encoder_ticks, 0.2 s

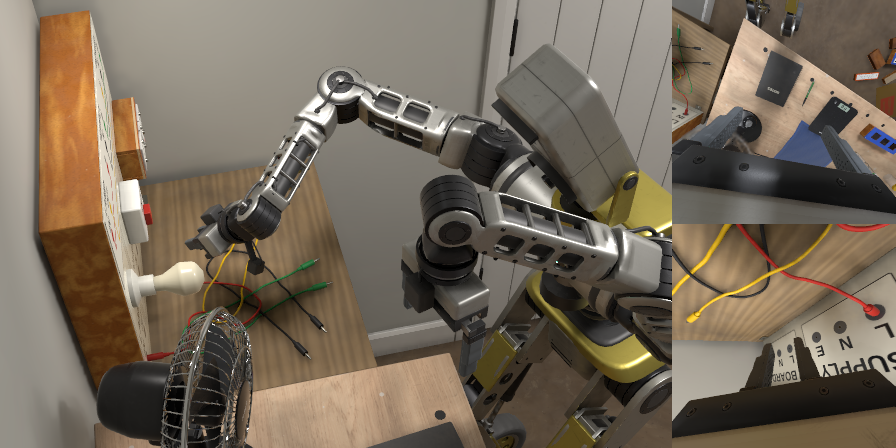R joints 106 59 -120 95 48 -83 106, 529 -476 111, 35 -67 -66, 89 46 0, 28. L joints 151 12 -131 48 -33 115 -153, 436 162 472, 0 0 -100, 0 100 0, 110. Torso joints 359. Base. Camera 870 705 1367, -33 -61 -72, -87 50 -2
3252,2724,683,3130,2589,1108,3253,28,3762,2183,555,2598,1678,3357,311,110,359,0,0,2048

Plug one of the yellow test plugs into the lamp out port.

3251,2738,682,3129,2607,1040,3313,28,3761,2181,555,2593,1678,3361,309,110,358,0,0,2048
